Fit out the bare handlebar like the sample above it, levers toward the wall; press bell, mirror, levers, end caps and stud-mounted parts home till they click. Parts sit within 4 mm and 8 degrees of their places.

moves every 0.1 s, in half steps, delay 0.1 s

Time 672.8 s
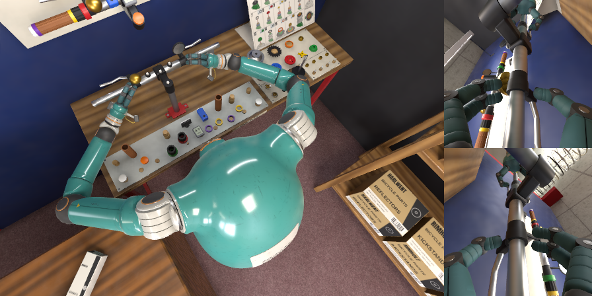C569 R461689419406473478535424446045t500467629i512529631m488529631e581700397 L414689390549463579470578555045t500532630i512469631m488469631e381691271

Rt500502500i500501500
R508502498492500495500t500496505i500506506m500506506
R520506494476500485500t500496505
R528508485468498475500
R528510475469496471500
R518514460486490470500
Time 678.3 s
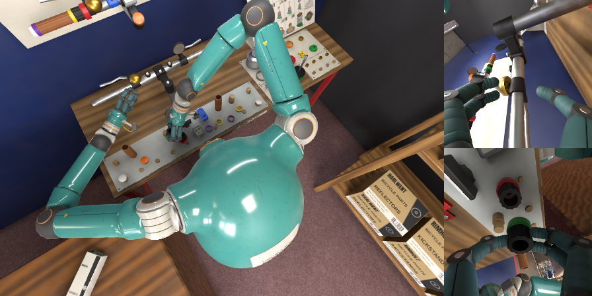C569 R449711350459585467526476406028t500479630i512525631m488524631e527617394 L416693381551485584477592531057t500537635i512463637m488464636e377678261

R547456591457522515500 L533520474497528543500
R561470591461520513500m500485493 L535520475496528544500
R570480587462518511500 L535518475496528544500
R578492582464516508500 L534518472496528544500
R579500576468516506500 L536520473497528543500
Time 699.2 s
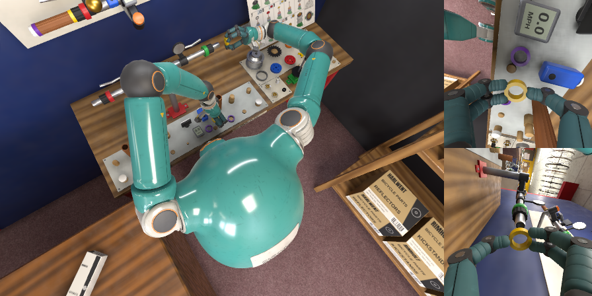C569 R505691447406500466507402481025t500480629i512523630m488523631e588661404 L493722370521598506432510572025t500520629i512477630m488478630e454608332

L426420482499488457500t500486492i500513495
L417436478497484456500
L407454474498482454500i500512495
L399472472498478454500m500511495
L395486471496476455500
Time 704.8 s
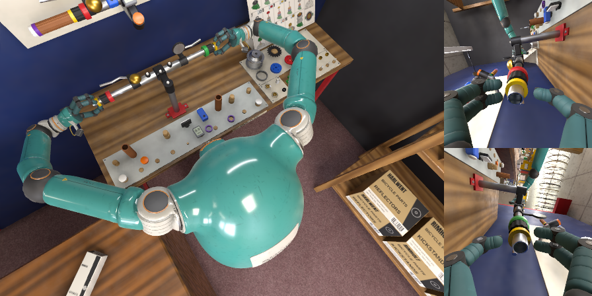C569 R493691439415500448511402482046t500468630i512531631m488532631e577664408 L384690370583496556492598520045t500532630i512469630m488470631e377660284

R521510459532482494500t500499501i500501501
R504508460539474494500
R499510461542472493500e493462500
R500510460545474493500e501460498
R501510458545474493500
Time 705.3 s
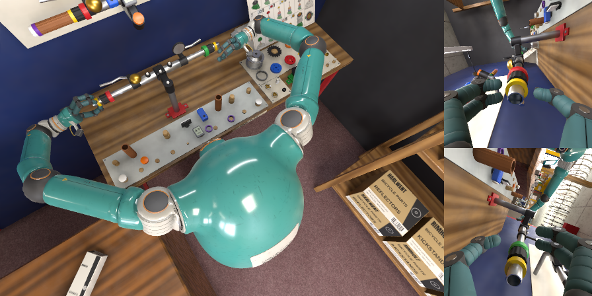C569 R498694427426520436513410457052t500465633i512534634m488534634e581657407 L384690370583496556492598520045t500532630i512469630m488470631e377660284

R501510458545474493500
R500514460545474493500
R502514459546476491500
R502514456544476490500
R502514456545476493500
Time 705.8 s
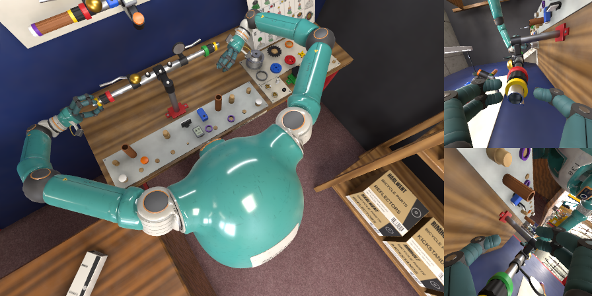C569 R499698416444552436522434428052t500465633i512534634m488534634e585648405 L384690370583496556492598520045t500532630i512469630m488470631e377660284

R502516456545476493500
R503516454545476493500
R503518454544476495500
R504518453545476496500
R504520453546478494500
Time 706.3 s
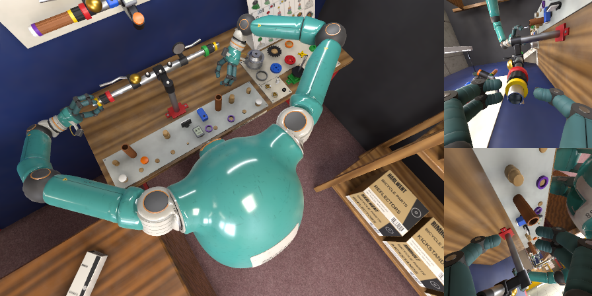C569 R500703404461579453537467413052t500465633i512534634m488534634e589641402 L384690370583496556492598520045t500532630i512469630m488470631e377660284

R504518453544478495500
R503518457540480497500
R503512469530484498500e499482494
R502506485514492500500
hold
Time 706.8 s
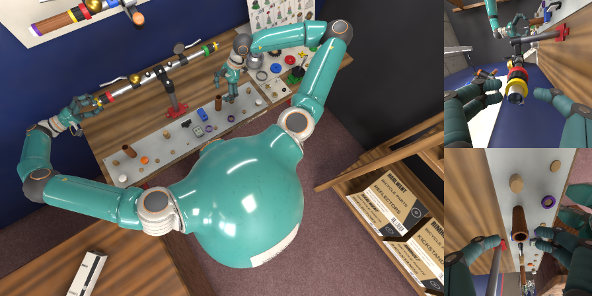C569 R501708393471594480553498415052t500465633i512534634m488534634e590636400 L384690370583496556492598520045t500532630i512469630m488470631e377660284

hold
hold
hold
R493522496501500498500t500503498i500497497m500497497
R488542493t500512497i500488497m500488497
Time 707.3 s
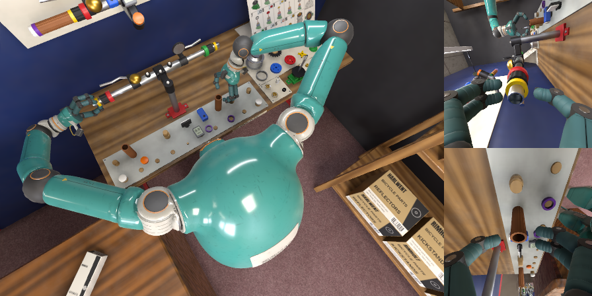C569 R501709393471594481554500416052t500465633i512534634m488534634e590635399 L384690370583496556492598520045t500532630i512469630m488470631e377660284

R486548491t500512497
R486544491t500509498i500490499m500490499
R488540493t500508499
R492534495t500505500i500495500m500495500
R495520497t500497500i500499500m500499500
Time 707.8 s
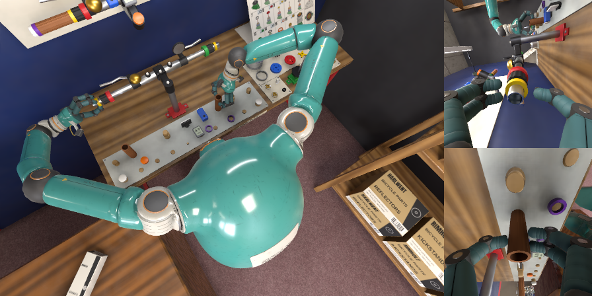C569 R498720391472594482554500416028t500477629i512522631m488522631e584639403 L384690370583496556492598520045t500532630i512469630m488470631e377660284

Rt500504496i500494497m500492496
Rt500513491i500487493m500486492
Rt500520487i500483490m500482490
Rt500519489m500484492
Rt500521488i500482491m500482492
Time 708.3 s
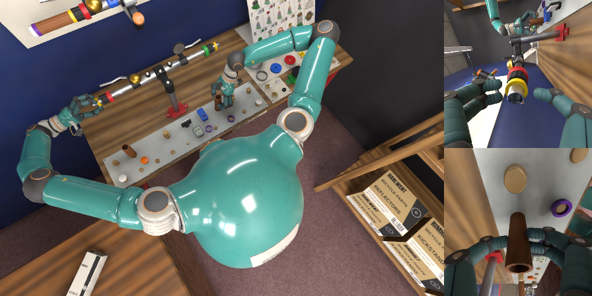C569 R497723390472594482554500416024t500478628i512520630m488520630e583640404 L384690370583496556492598520045t500532630i512469630m488470631e377660284

Rt500520488m500483492
Rt500519489i500483492m500484493
Rt500517490i500484492m500485493
Rt500516491i500485493m500486494
R500496500t500514492i500487493m500487494 L503500495t500502502i500497503m500496503
R501474503500502500500t500514493i500487494m500488495 L514506474501502503500t500506508i500488514m500488514
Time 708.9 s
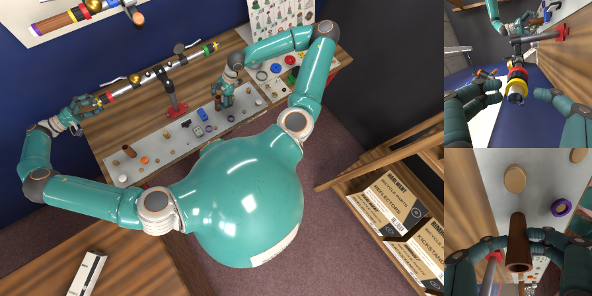C569 R497723390472594482554500416024t500479629i512519630m488520630e583640404 L384690370583496556492598520045t500532630i512469630m488470631e377660284

R504452509494504501500t500513493i500488494m500489495 L530512453502504508500t500519516i500485515m500485515
R516446531480514506500 L562516454505508518500t500519514m500488511e495464452
R529450559468524510500t500512494 L591520468507514526500t500514508i500490505m500490505e499458464
R536456575461528513500i500489495 L605520476506518532500
R536458575458528514500 L607522478506520535500
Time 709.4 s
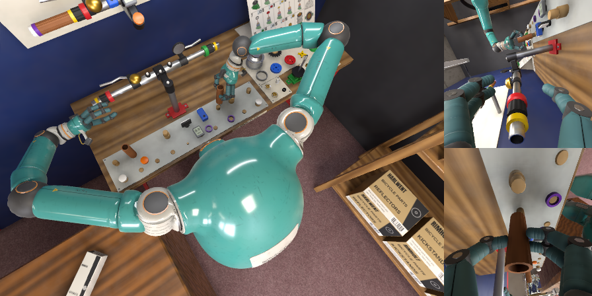C569 R500711397465590473545490411024t500478629i512519630m488520630e591638400 L397693361586504551481595524082t500551646i512453646m488453646e376653273

R533460571456530513500 L605518479508522536500
R530464569456530513500m500490496 L605518484509522539500
R527468567458528514500 L604516493508524543500
R525470565459528517500 L600516499506526546500
R523474562459528517500 L594514505506526546500e513456544
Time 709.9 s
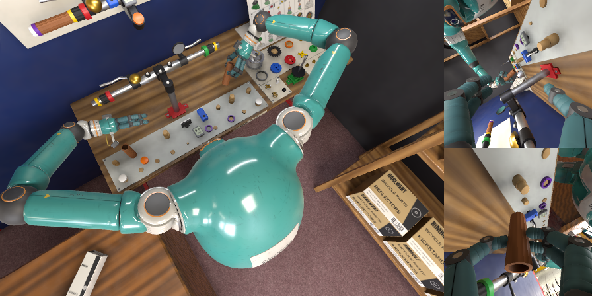C569 R509700416445569453523458412024t500478629i512519631m488520630e597642398 L426700356588532535455581537087t500552646i512449647m488449647e377644270

R521478561457528515500e488518511 L586514510506526546500e519450557
R517480558457526515500 L579512514504526545500e525444568
R514482556459528517500 L576512518507526545500
R512490552457528515500 L575518524507526545500
R508488550457528515500 L574518528509526546500
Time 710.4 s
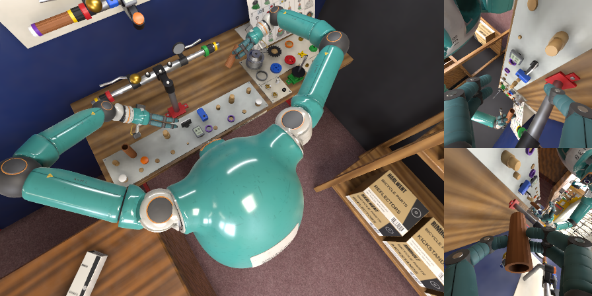C569 R513694432423538449510429431024t500478629i512519631m488520630e594649401 L449704358572567517437554556087t500552646i512449647m488449647e383631286

R505490548458528514500 L572522536510526544500
R502492546460528515500 L569528544512524545500
R497496543459530517500 L567534552513524544500
R496496540457530515500 L563534557514526542500
R495496537461526513500 L557534552513524539500
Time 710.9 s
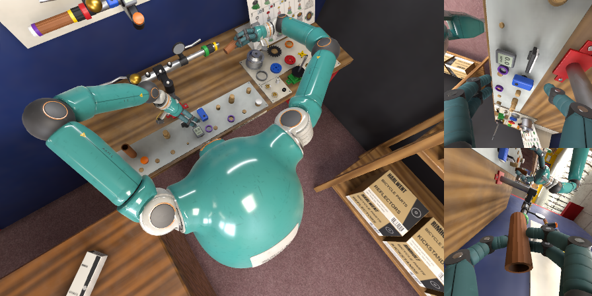C569 R514691446408508463508408461024t500478629i512519631m488520630e592657403 L468712369542590511437520575087t500553646i512449647m488449647e408613314

R496498533468522510500 L546528543512520534500
R498500518481514507500 L526516523507510519500
L509504508
hold
L498500499
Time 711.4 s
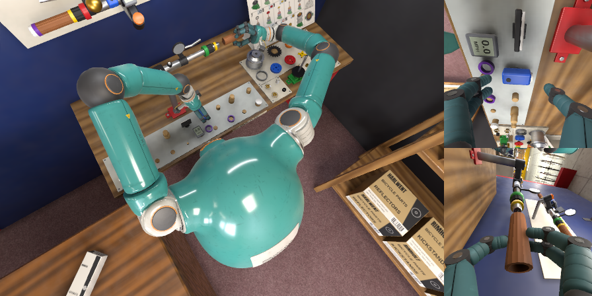C569 R513690453403493478511402482024t500478629i512519631m488520630e593661402 L477718378522597514446500584087t500552646i512449647m488449647e431609327

R500500500 L501500498500500500500
hold
L500500500
hold
L500502500t500495500i500504500m500503500
L504514500m500504500
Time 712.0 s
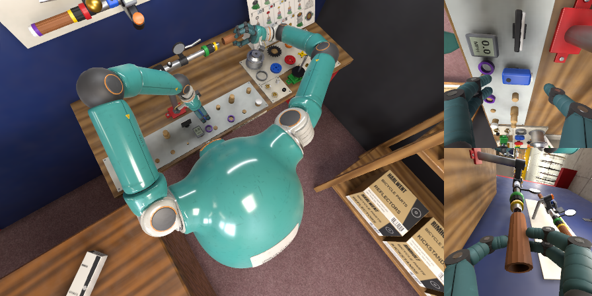C569 R513690453403493478511402482024t500478629i512519631m488520630e593661402 L477718378522597514446500584087t500552646i512449647m488449647e431609327

L507530500500502500500t500496500i500504500
L510536504t500492500i500506500m500505500
L510536504t500500499i500501500m500501500
L508532503t500494500i500507500m500507500
L506526502t500503500i500499500m500499500
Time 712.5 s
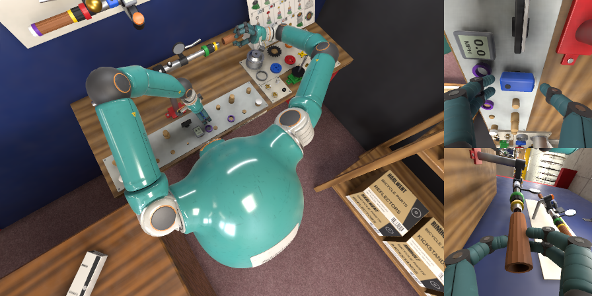C569 R513690453403493478511402482024t500478629i512519631m488520630e593661402 L479725378522597514447500585074t500545646i512455647m488454647e434613331

L503514502m500499500
hold
Li500498500
hold
Lt500496498i500504497m500504498
Lt500491492i500512487m500511488
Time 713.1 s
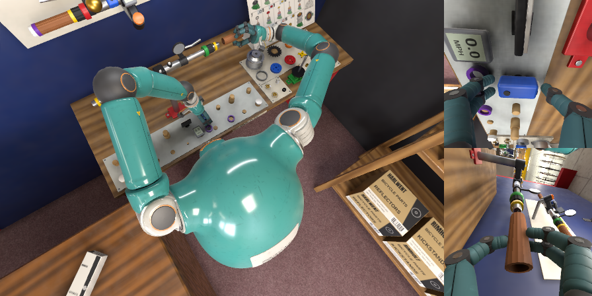C569 R513690453403493478511402482024t500478629i512519631m488520630e593661402 L480729379522597514447500585077t500547646i512454647m488454647e436615333

Lt500488487i500513485m500512487
L500502500t500488486i500510487m500511486
Lt500486494i500501504m500501504
L500500500t500478500i500510506m500510506
Lt500469498i500521503m500521503
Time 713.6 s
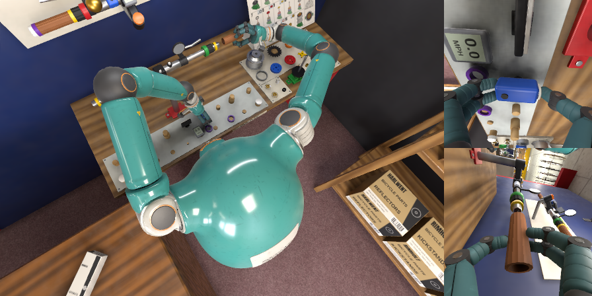C569 R513690453403493478511402482024t500478629i512519631m488520630e593661402 L480729379522597514447500585061t500538634i512461637m488460638e436615333

Ri500488494 Lt500470495i500531494m500531494
Lt500470490i500531490m500531490
Lt500469486
Lt500467485i500528490m500528490
L500504500t500465484i500526492m500526492
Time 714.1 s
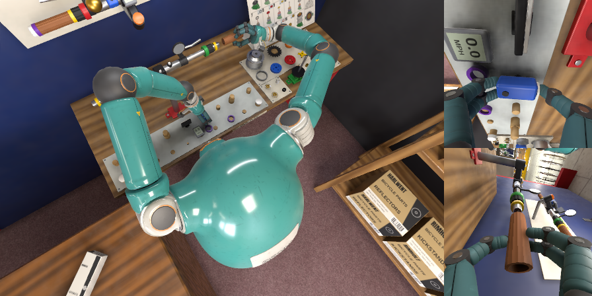C569 R513690453403493478511402482024t500478629i512519630m488520630e593661402 L480729379522597514447500585058t500539641i512464640m488464641e436615333

L500500500
hold
hold
L496470507498498499500
L490440512
L482420522499496497500
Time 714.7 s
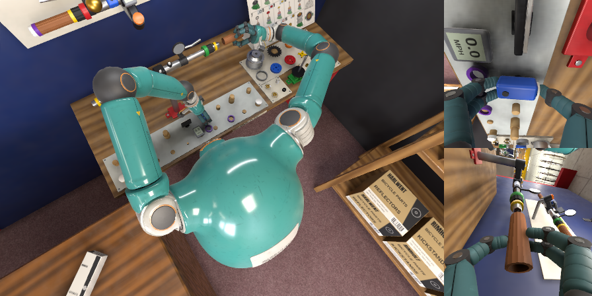C569 R513690453403493478511402482024t500478629i512519630m488520630e593661402 L479727379522597514446500584058t500539640i512464640m488464641e435614332

L478412527499492494500
L474408531497492493500
L472410532497492493500
L470412533499492494500
L465412532499494497500
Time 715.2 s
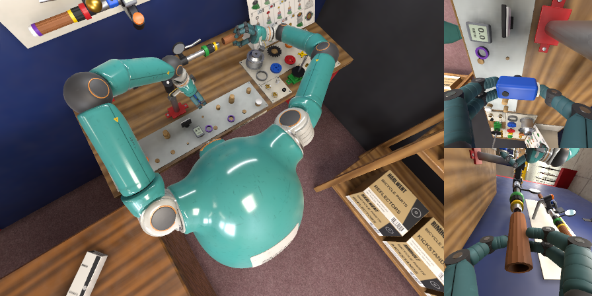C569 R513690453403493478511402482024t500478629i512519630m488520630e593661402 L473703387526596514441504581058t500539640i512464640m488464640e425609324

L463414533499494497500e491484480
L458416533
L444424529500498500500
L430438524502500501500
L417454519502504504500
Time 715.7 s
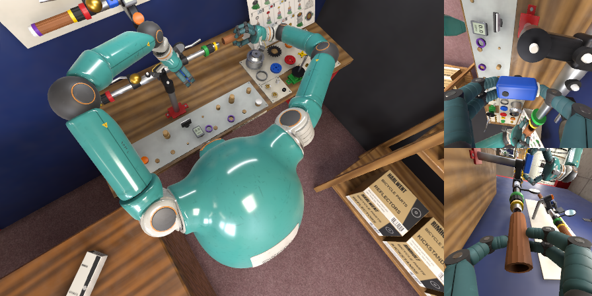C569 R513690453403493478511402482024t500478629i512519630m488520630e593661402 L462680395527595515438506578058t500539640i512464640m488464640e421606319

L409470513501506506500
L404484506500510507500
L404494503502512508500
L417498500501510506500
L436498500501508506500
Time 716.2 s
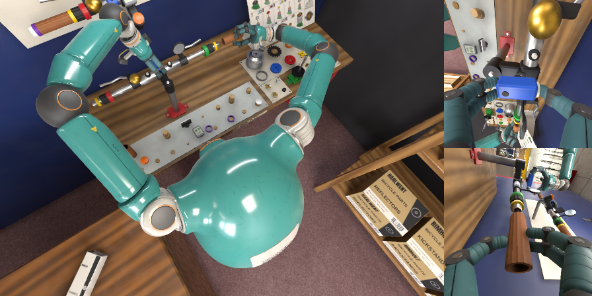C569 R513690453403493478511402482024t500478629i512519630m488520630e593661402 L437672398524596514443502582058t500539640i512464640m488464640e413609316

L467498500
L490500501
hold
hold
hold
R486500491 L500510500500498496500
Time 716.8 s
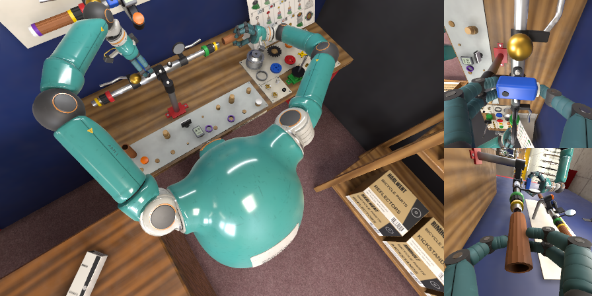C569 R513690453403493478511402482024t500478629i512519630m488520630e593661402 L429672398522597514446500584058t500539640i512464640m488464640e410611315

R474500481499498497500 L498520499502496494500
R472500480 L498524499502496494500
R477500483 L498520499
R477500483 L500518500501500498500
R476500485 L500516500
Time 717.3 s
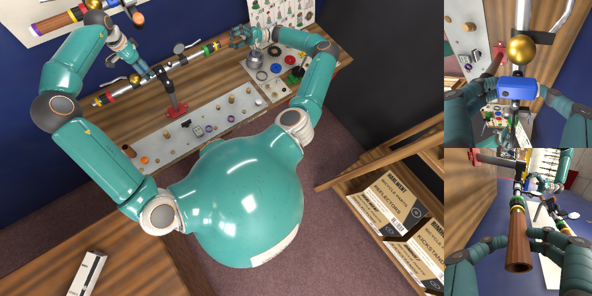C569 R508690449403494477510402482024t500478629i512519630m488520630e593660402 L428677398525596515444501583058t500539640i512464640m488464640e408613315

R485500490
R495500497
hold
hold
R473500483 L499514502
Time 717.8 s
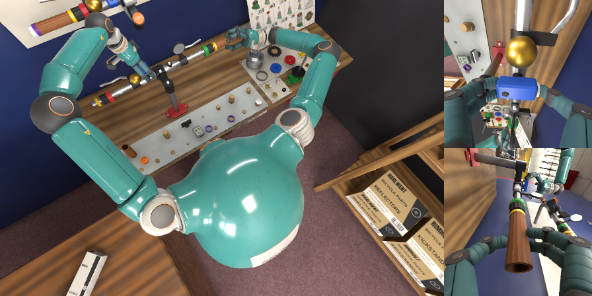C569 R504690447403494477510402482024t500478629i512519630m488520630e594659402 L429678398526595516445501583058t500539640i512464639m488463640e407614315

R446500466e496490502 L499524502e502502504
R430500458e490490505 L500532500
R428500457 L500540500
R436500462 L498540499
R450500471 Li500525494m500525493
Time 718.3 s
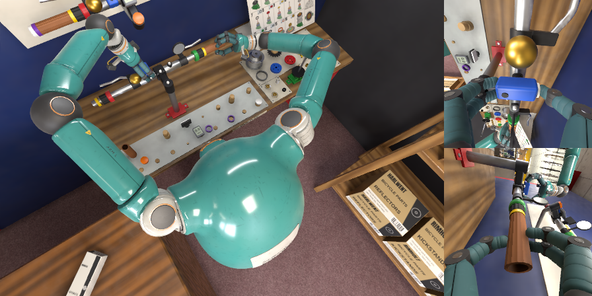C569 R491690438403494478510402482024t500478629i512519630m488519631e592658403 L429679398526595517444500583058t500538640i512463638m488463640e408614315

R472500485
Rt500511495i500489494m500491497
Rt500512494i500488493m500490496
hold
Rt500510496i500490495m500492497 L500532500
R497498501t500503499i500496499m500497500 L500512500
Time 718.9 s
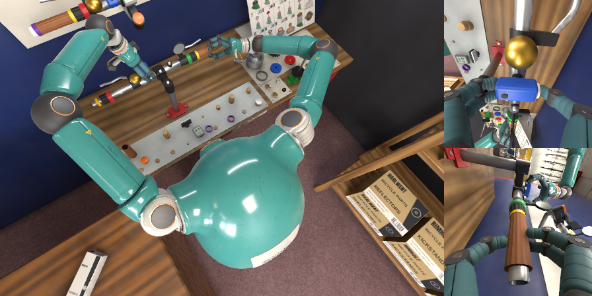C569 R486690435403494478510402482024t500478629i512519630m488519630e591658403 L429679399526595517444501583058t500538639i512463637m488463639e408614315

R502498504t500499500i500501500m500501500 L498492499
R502498504t500498500i500502500m500502500 L500488500
R503498502t500496500i500504500m500503500
Rt500495500i500505500m500504500
Rt500491501i500509500m500509500
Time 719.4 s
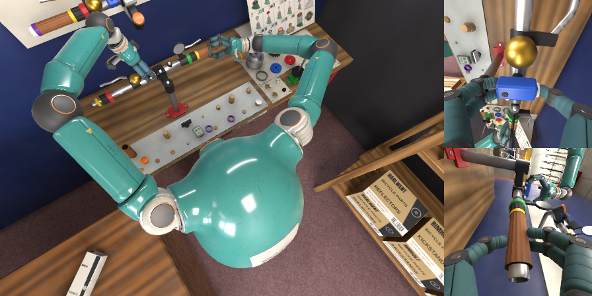C569 R486690435403494477510402482028t500476629i512521630m488522631e591658403 L429679399526596515445502583058t500539640i512463638m488463640e408614315

Rm500507500
Rt500497500
hold
hold
R501504498
hold
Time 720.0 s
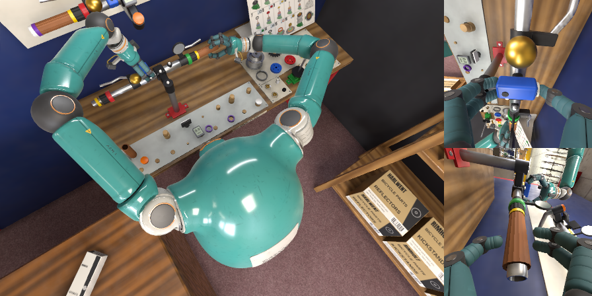C569 R486690435403494477510402482044t500469629i512530630m488530631e591658403 L429679398525596515445502583058t500539640i512463639m488463640e408613315

R501504498
hold
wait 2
L500496500t500481494i500513497m500514497
L500498500t500501500i500501500m500501500
L498496499t500502502i500499502m500499502
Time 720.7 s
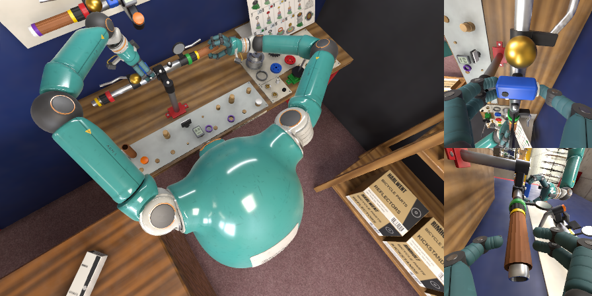C569 R486690435403494477510402482043t500469629i512530630m488530631e591658403 L428679399526595515445501583059t500539640i512463639m488463640e408613315

L498494499t500502504i500498504m500498504
L497494498t500502505i500497506m500497506
L495494497t500505504i500494506m500494505
L495488497t500505502i500494504
L496484495t500504500m500496501
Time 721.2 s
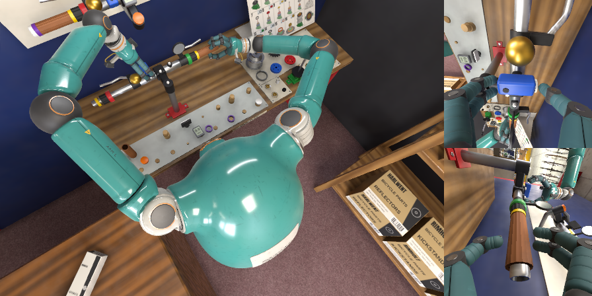C569 R486690435403494477510402482043t500469629i512530630m488530631e591658403 L428676398526595516445501583071t500544646i512456646m488456647e408613314

L494482494m500498500
L493482496
L497488498t500501500
hold
hold
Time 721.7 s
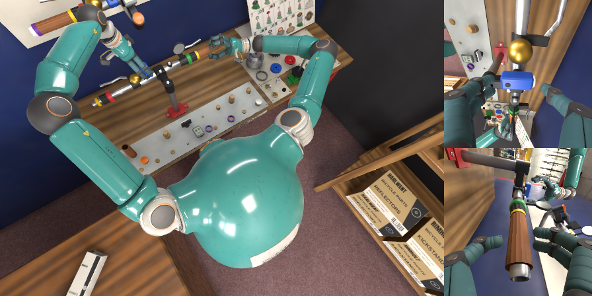C569 R486690435403494477510402482043t500469629i512530630m488530631e591658403 L427672397526595516445501583077t500547645i512454647m488454647e408612313

hold
R522506483504498498500t500495504i500506505m500506504 L501490472510490504500t500493495i500509492m500508493
R541512465509494496500t500495505 L505482444519478507500t500489489i500512487m500511488
R538516455521484492500t500495504i500505504 L511484422525476506500t500488487i500513485m500513485e466454386
R524522458531474489500 L519506417523478505500t500488488i500511490m500511489e458482391
R515524462535470486500 L525536423516486501500t500492493i500505495m500509494e452512415
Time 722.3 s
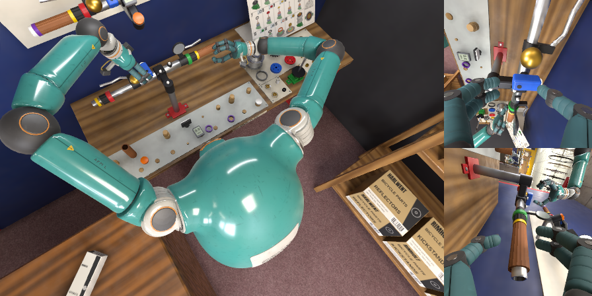C569 R493693429404500472508404475053t500464634i512535635m488535635e596656401 L428669387519593530435489575055t500538637i512466635m488465637e403604297

R512522463537468486500 L532558430509496496500i500503498m500503498e458526440
R515522462538470484500 L537572438502504494500t500497499i500504500m500504500
R516522460537470486500 L540580445500508493500t500499502i500501500m500501500
R516518460537470486500 L543580458500510493500t500500503i500506498m500507498
R514524459536470485500e493474500 L546586468498510492500t500498500i500501500m500501500
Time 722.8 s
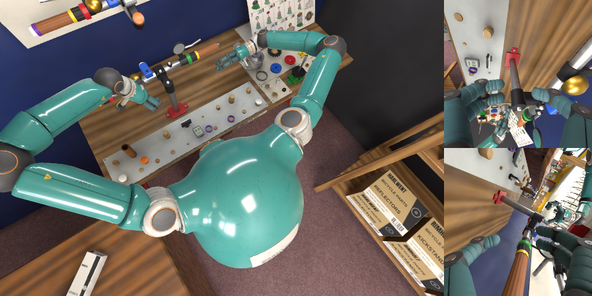C569 R497699418417525450508417445055t500464634i512535635m488535635e595652401 L436684370520590539432484571039t500529630i512473631m488473631e394608282

R513522461536470485500 L551586480498512489500
R514522459537470486500 L552588488498514489500t500498498i500499501
R514524459537470486500 L554588494499514490500m500499500
R514522459536470485500 L555582499499514490500
R514520459537470483500 L547570501498514492500e515530566
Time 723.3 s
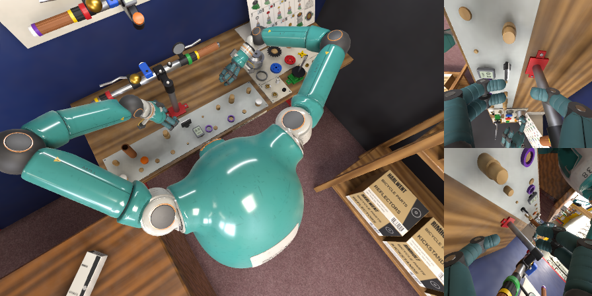C569 R501706406438554443517439423055t500464634i512535635m488535635e594646400 L450708364533588535439491579035t500527630i512474630m488475631e394615294

R514522459537470486500 L534554503499510494500
R513522456537470486500 L519528500500506496500
R514524455537470486500
R513522456536470485500 L500498500
R513524456536470485500
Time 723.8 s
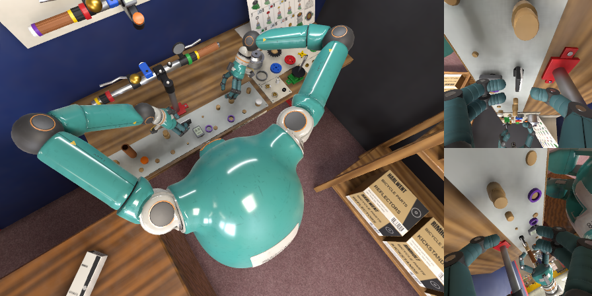C569 R506713395462580453534464413055t500463634i512535635m488535635e594640399 L458720364540586531446495584035t500527630i512474630m488475631e396620305

R515524457537470486500
R516524456538470484500
R514522455536470485500
R513524456536472485500
R513522461535474486500e453486518
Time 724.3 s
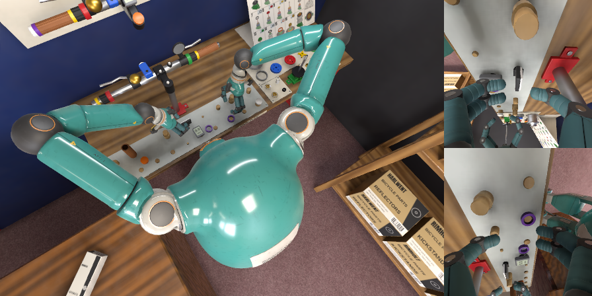C569 R510720383485596476555488417055t500463634i512535635m488535635e589637401 L458720364540586531446495584035t500527630i512474630m488475631e396620305

R511518467530476490500e451486514
R507510481518486495500 L500500500
hold
hold
hold
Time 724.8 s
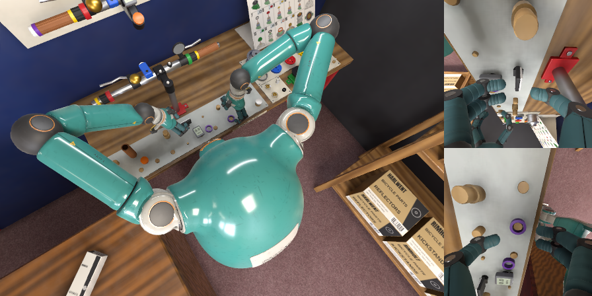C569 R513724376495600496567500426055t500463634i512535635m488535635e580635404 L458720364540586531446495584035t500527630i512474630m488475631e396620305

hold
hold
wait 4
R499516497t500510496i500492496m500492496 L507514504t500495500i500505500m500505500
R498534496t500513496i500488496m500488496 L515528510e515512533
R497542498t500512496i500489496 L517534511i500505500m500505500e509522534
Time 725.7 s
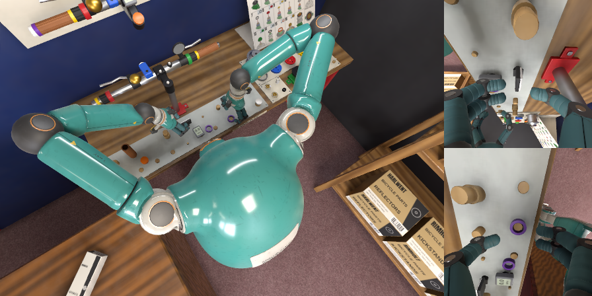C569 R513725376495600495567500426052t500465633i512534635m488534634e579635404 L459721364540586531446495584034t500526630i512475630m488475631e397620306

R497540498500498500500t500506498i500492498m500492498 L514530511t500497500i500505500m500505500
R497536498i500494499m500494499 L512526510i500505500m500505500
R498528499500500500500t500505499i500499499m500499499 L511522509t500498500i500505500m500505500e490540512
R500516500t500509497i500497498m500497498 L507516504t500497500i500505500m500505500
Rt500518493i500491496m500491496 L499504502502500501500t500496500i500505500m500505500
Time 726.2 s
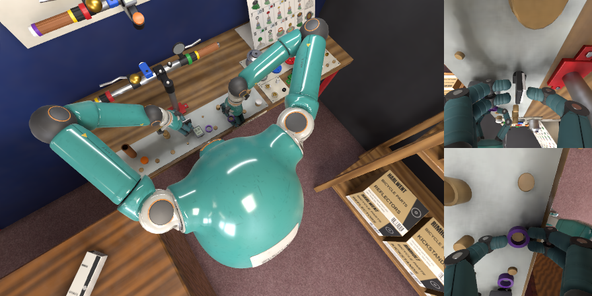C569 R512735376495600495568500426028t500477629i512522630m488522631e575641407 L463729367540586531446495584021t500521630i512483630m488483631e398627314

R501504498t500523488i500484493m500484492 L500500500t500496500i500505500m500505500
Rt500523487i500481492m500483492 Lt500496499i500505500m500505500
Rt500522487i500482492m500484492 Lt500496499i500505500m500505500
Rt500521487 Lt500496500i500505500m500505500
Rt500520488i500483493m500485492 Lt500497498i500503498m500503498
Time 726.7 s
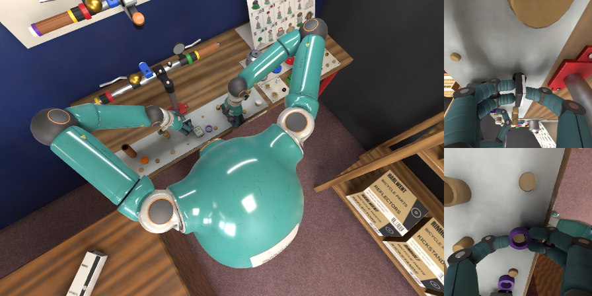C569 R512735376495600495568500426025t500480629i512523630m488522630e574641407 L463730367540586531446494584010t500516630i512489631m488489631e397629314

Rt500519489i500484494m500486493 Lt500489492i500509494m500509494
Lt500481486i500515490m500515490
Rt500518489i500485494 Lt500479485i500517489m500516489
R503500499t500518490m500487494 L501494503t500479486i500518489m500518489
R501480510492506502500 L508472510497504501500
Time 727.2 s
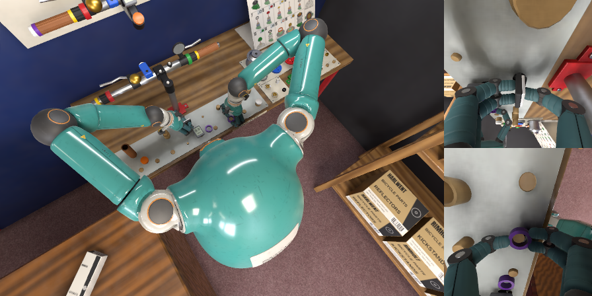C569 R512735376495600495568500426025t500480629i512523630m488522630e574641407 L463730367540586531446495584006t500514628i512490630m488491630e397629314

R498458525482514505500 L520444520497506501500i500519488m500519488
R496448544473524509500t500514492i500488495m500489494 L536426532496510500500
R494454558466530509500t500512494i500490496m500491495 L543424537494514498500
R490454565462532511500t500511494 L540418545494514494500
R491456563463532514500 L530416550497510493500
